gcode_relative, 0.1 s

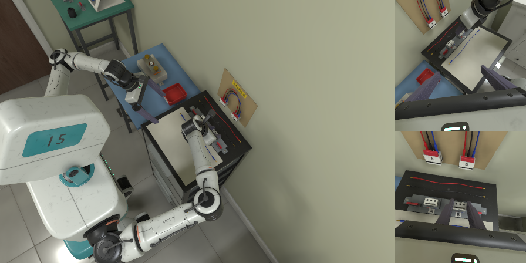R 619 -27 48, 58 1 -82, 1 -100 0, 40. L 441 174 140, 42 -39 -82, -69 -73 0, 128. Base. Camera 191 -350 1128, 30 31 -90, 83 -56 8

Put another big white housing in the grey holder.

T1 G91 G1 X0.0 Y0.0 Z-1.1 A0.0 B0.0 C0.0 S30.4
